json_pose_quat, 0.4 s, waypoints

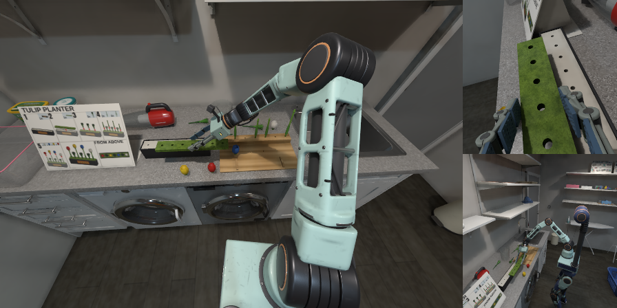R 486 356 133, -13 81 -57, 99 15 -1, 55. Base. Camera -3 142 651, 64 6 -77, 9 -100 0
{"arm": {"position": [0.486, 0.356, 0.133], "rotation": [0.355, -0.580, -0.669, -0.300], "gripper": 0.055}, "base": [0.000, 0.000, 0.000]}

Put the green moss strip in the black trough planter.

{"arm": {"position": [0.487, 0.412, 0.128], "rotation": [0.351, -0.583, -0.667, -0.302], "gripper": 0.046}}
